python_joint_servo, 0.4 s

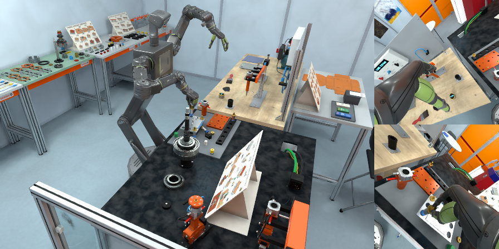R joints 88 60 -96 140 48 -74 75, 382 -163 996, -1 0 -100, 98 21 -1, 0, tips 17 36 124, 18 55 125, 7 45 63, -10 43 56, -22 41 51. L joints -8 136 41 115 114 -66 52, 408 214 1281, 0 0 -100, -100 0 0, 96, tips 15 12 123, 21 -106 124, 4 -106 125, -13 -107 122, -28 -104 102. Torso joints 467. Base. Camera 938 -1598 1834, -32 78 -54, 92 40 3
right.servo_j([1.531, 1.048, -1.672, 2.449, 0.837, -1.291, 1.304])
right.gripper.move(0.000)
right.move_thumb(0.017, 0.036, 0.124)
right.move_index(0.018, 0.055, 0.125)
right.move_middle(0.007, 0.045, 0.063)
right.move_ring(-0.010, 0.043, 0.056)
right.move_little(-0.022, 0.041, 0.051)
left.servo_j([-0.148, 2.369, 0.717, 2.001, 1.983, -1.154, 0.905])
left.gripper.move(0.096)
left.move_thumb(0.015, 0.012, 0.123)
left.move_index(0.021, -0.106, 0.124)
left.move_middle(0.004, -0.106, 0.125)
left.move_ring(-0.013, -0.107, 0.122)
left.move_little(-0.028, -0.104, 0.102)
torso.move(0.467)
base.move(0.000, 0.000, 0.000)

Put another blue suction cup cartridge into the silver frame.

right.servo_j([1.520, 1.050, -1.678, 2.448, 0.822, -1.285, 1.305])
right.move_thumb(0.020, 0.050, 0.118)
right.move_index(0.019, 0.041, 0.120)
right.move_middle(0.007, 0.045, 0.062)
right.move_little(-0.021, 0.041, 0.051)
